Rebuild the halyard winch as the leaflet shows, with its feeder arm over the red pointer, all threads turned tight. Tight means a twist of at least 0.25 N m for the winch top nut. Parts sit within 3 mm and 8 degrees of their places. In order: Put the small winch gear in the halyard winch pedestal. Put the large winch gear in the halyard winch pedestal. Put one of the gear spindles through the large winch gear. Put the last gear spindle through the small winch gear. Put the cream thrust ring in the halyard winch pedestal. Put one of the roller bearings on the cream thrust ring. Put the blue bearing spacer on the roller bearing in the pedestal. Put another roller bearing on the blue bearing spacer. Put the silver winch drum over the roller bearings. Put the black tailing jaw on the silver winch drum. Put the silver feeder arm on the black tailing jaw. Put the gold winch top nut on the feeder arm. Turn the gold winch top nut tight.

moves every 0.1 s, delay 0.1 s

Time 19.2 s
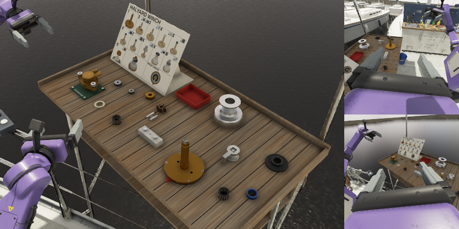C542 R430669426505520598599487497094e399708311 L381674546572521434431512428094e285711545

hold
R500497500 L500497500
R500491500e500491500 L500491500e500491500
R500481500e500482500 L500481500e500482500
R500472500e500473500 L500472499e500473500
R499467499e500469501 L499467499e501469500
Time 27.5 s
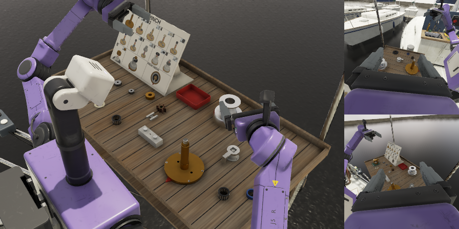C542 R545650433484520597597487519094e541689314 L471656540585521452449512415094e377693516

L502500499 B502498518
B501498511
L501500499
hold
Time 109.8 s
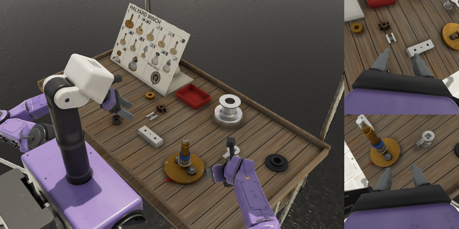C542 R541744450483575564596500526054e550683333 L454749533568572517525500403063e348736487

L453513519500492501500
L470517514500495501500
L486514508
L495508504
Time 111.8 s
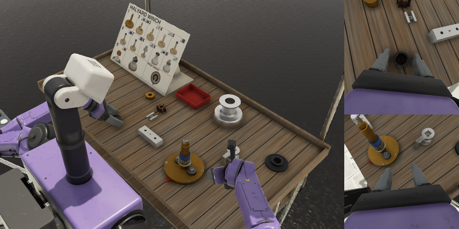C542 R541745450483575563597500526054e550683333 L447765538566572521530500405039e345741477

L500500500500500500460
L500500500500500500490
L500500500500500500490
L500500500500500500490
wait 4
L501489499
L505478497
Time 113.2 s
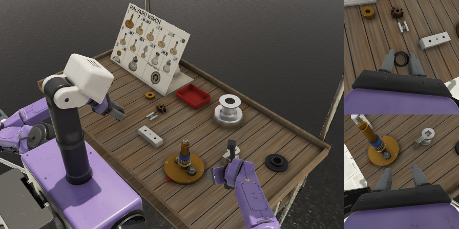C542 R541745450483575563597500526054e550683333 L455753534566573518526500404038e347737486

L551465472500508500500
L551466471500508500500
L551466470500508499500
L550467468500508499500
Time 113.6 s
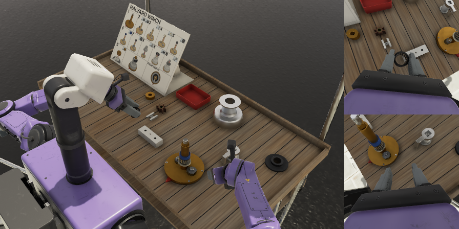C542 R541745450483575563597500526054e550683333 L472742525567573512517500402038e356723503

L549469465500508499500
L548471461500509499500
L546474457500509499500
L545477454500509499500
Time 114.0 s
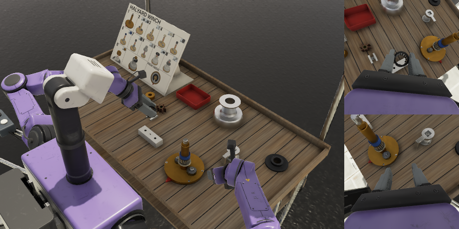C542 R541745450483575563597500526054e550683333 L491731510568573505507501400038e368700513

L542480450499509499500
L541483447499509499500
L539484445499508499500
L537486444500508499500
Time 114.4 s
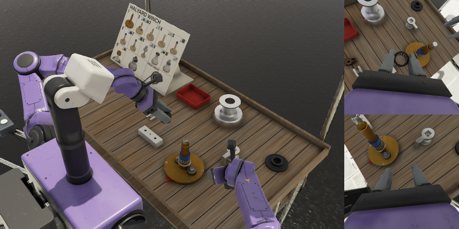C542 R541745450483575563597500526054e550683333 L503726496569573499498500400038e384682515

L535487444500508499500
L533489447500508499500
L527495457499507499500
L519502470
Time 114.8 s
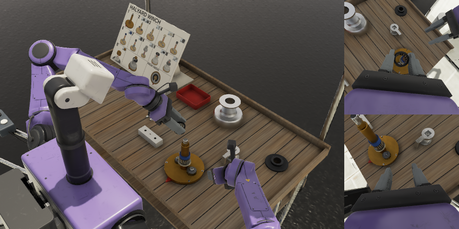C542 R542745450483575563597500526054e550683333 L515723477568573493489501401038e400671513

R500500500 L510504484
hold
hold
L500500499500501500500
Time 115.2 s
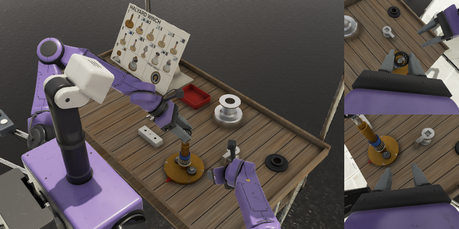C542 R541745450483575563597500526054e550683333 L517724474569572492488500401038e403670513

hold
L500500500
hold
hold
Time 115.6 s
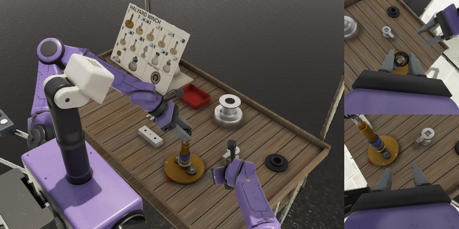C542 R542745450483575563597500526054e550683333 L517724474568572491487500401038e404670513

L500504500
L500509500
L501514500
L500516500
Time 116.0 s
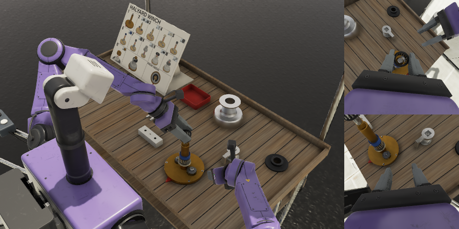C542 R542745450483575563597500526054e550683333 L517727474568572491487500401038e404671513

L500518500
L499519500
L500522500
L500525500
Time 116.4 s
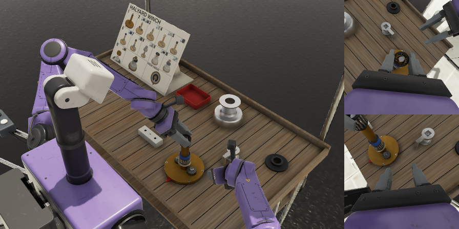C542 R541745450483575563597500526054e550683333 L517732474568572491487500401038e406672514

L500528500
L500527500
L499522500
L500515500
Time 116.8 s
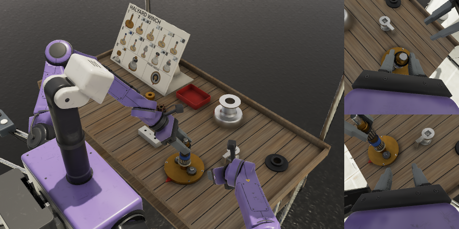C542 R542745450483575563597500526054e550683333 L517742474568572491487500401038e409674515

L500508500
hold
hold
hold
L500500500500500500516
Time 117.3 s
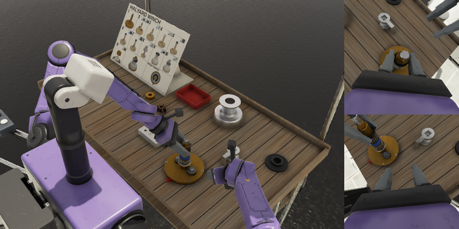C542 R541745450483575563597500526054e550683333 L517743474568572491487500401038e410675515

hold
hold
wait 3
L492492501
L484483502500499500540
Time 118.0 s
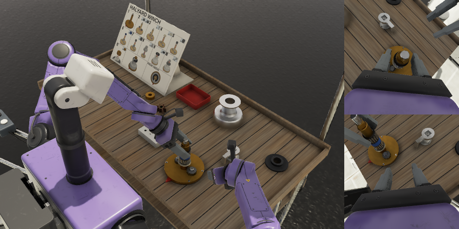C542 R541745450483575563597500526054e550683333 L517743474568572491487500401054e409675515

L478469504
L479460507500497500500
L493454513500494499500
L510454522500490499500
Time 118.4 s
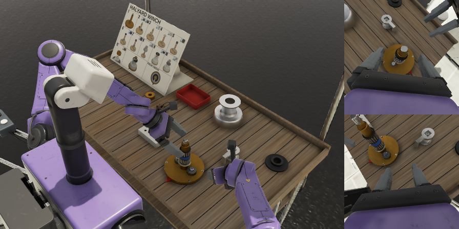C542 R541745450483575563597500526054e550683333 L510733476569572493489500401094e398673514

L525464535500487499500
L532478547500486499500
L534489556500486499500
L533494560501486499500
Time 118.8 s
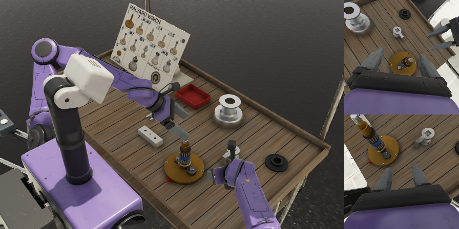C542 R542745450483575564597500526054e550683333 L519722490570571504506500400094e401670513

L533495560501486499500
L534496559501486499500
L536498558501486498500
L538502558501486498500
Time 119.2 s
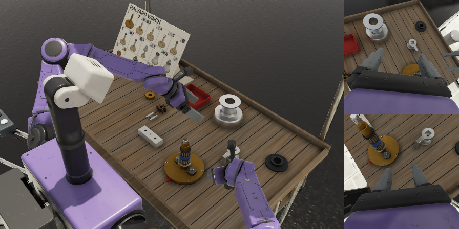C542 R541745450483575563597500526054e550683333 L529720508569571514519500402094e410671513

L539507556501486498500
L541511553501486498500
L543516549501486498500
L544520546501487498500
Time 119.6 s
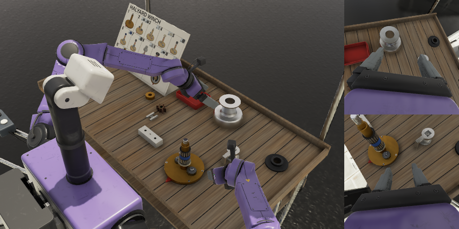C542 R541745450483575563597500526054e550683333 L544723528567570527537500407094e424673512

L544522543501487498500
L541523540501488498500
L532524530501491499500
L522523520501494499500
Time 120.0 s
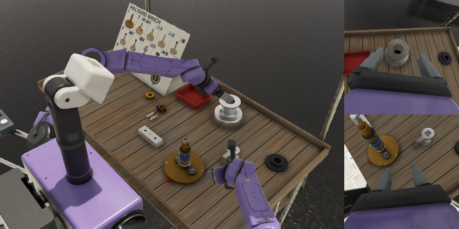C542 R542745450483575563597500526054e550683333 L556730541564569535548500412094e440682509

L511516510
L505509504
hold
hold
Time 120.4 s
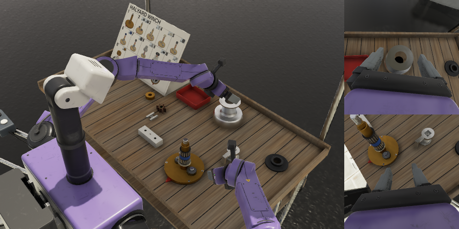C542 R542745450483575563597500526054e550683333 L560735544563568538551500414094e444685508

L500500500
hold
L501504501
L505512503
L507520504
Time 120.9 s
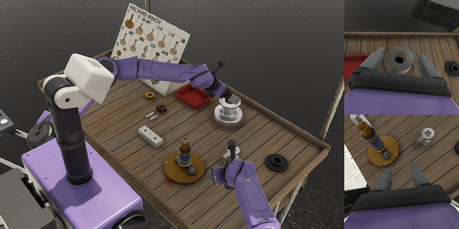C542 R541745450483575563597500526054e550683333 L561736545563568538551500414094e445686508

L508525504
L506524503
L505522502
L503517502
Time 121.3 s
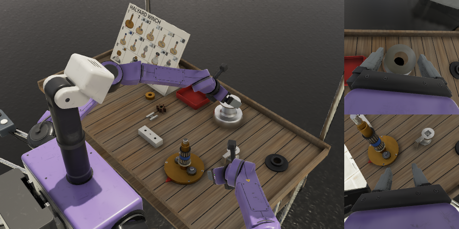C542 R542745450483575563597500526054e550683333 L563744546563568538551500414094e448691508

hold
hold
hold
L499500499500500500460
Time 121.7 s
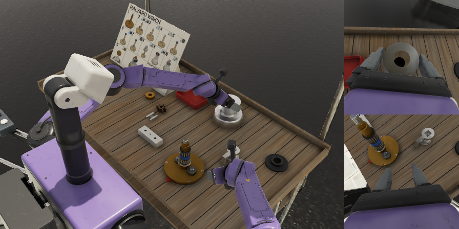C542 R542745450483575563597500526054e550683333 L564747546563568538551500414094e449692508

L499500499500500500460
L499500500500500500490
L500500500500500500490
L500500500500500500490
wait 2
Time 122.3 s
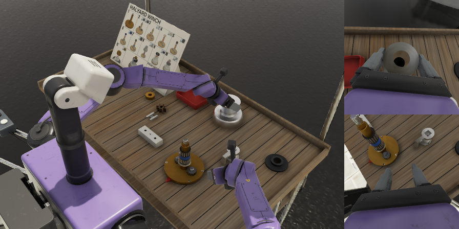C542 R541745450483575563597500526054e550683333 L564747546563568538551500414088e449692508

L499489499
L497477496500501500500
L491463486500505500500e483475503
L483454474500508499500e472467506
L475450463500511499500e463464508
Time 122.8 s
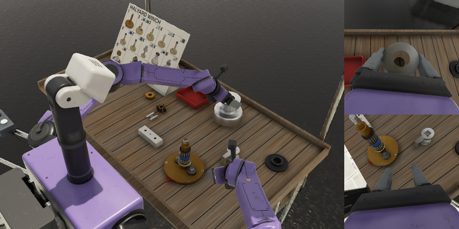C542 R542745450483575563597500526054e550683333 L562739543564568535548500412088e445686508

L472450458500513499500e459467508
L471451457500514499500e459471507
L471453457500514500500
L471453456500514500500
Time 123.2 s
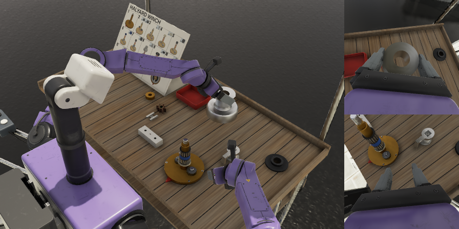C542 R542745450483575563597500526054e550683333 L552723529569568525534500406088e431676511

L470453455500514500500
L469457453500514499500
L467462450500515499500
L466469448500515499500
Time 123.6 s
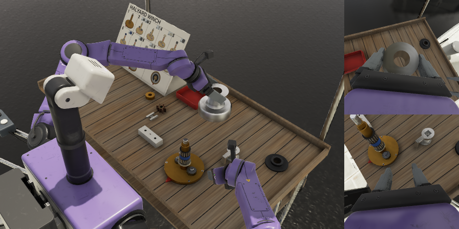C542 R542745450483575563597500526054e550683333 L541708511572568512516500401088e419670511

L464475446500515499500
L463481444500514499500
L462486442500514499500
L461490442500514500500
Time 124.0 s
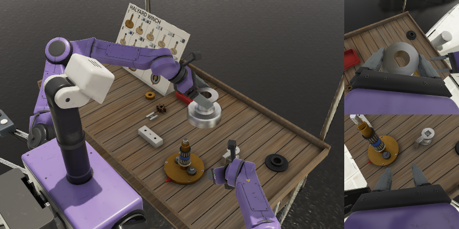C542 R542745450483575563597500526054e550683333 L529703492573568500500500400088e408669512

L461495443500514500500
L465506449500513500500
L470521458500510500500
L481538473500507500500
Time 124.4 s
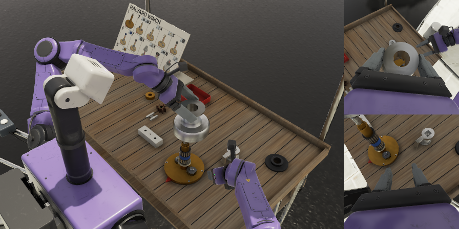C542 R541745450483575563597500526054e550683333 L519704477572568490487500401088e401670512

L490549487e498508505
L496547496
L498537499
L498522499500500500500
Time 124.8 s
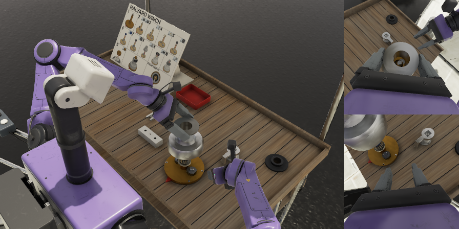C542 R542745450483575563597500526054e550683333 L517721474572568488484500401088e401673514

hold
hold
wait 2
L500502500
L501506500
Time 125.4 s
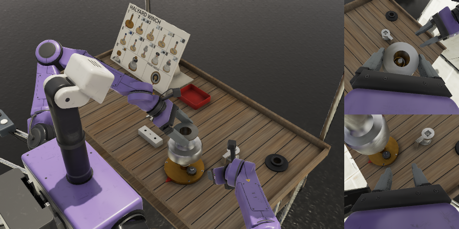C542 R542745450483575563597500526054e550683333 L517723474572568488484500401088e401673515

L500509499
L500509500
L499508500
L499506500
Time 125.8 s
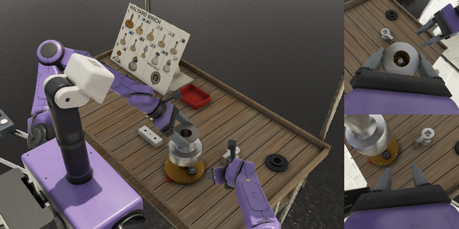C542 R542745450483575563597500526054e550683333 L517727474572568488484500401088e402674515

L499503499
hold
hold
hold
